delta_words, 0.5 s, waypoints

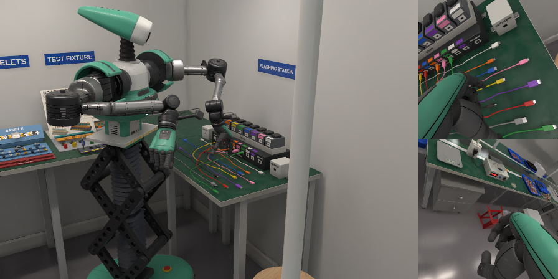R -128 512 1183, 0 100 0, -11 0 -99, 8, tips 18 30 107, 18 64 108, 6 44 74, -10 40 66, -21 39 60. L 53 627 1652, -24 95 -22, -65 -32 -69, 72, tips 15 12 123, 15 -105 124, 6 -43 75, -10 -40 66, -21 -39 60. Base. Camera 763, 0 32 95, 100 0 0

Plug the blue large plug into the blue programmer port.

R right 0 close 1t500500500i500500500m500500500l500500500 L right 46 up 21 away 39 tipaway 12 cw 6 tipright 14 open 1t500500500i500501501m500499500r500500500l500500500 B500500500
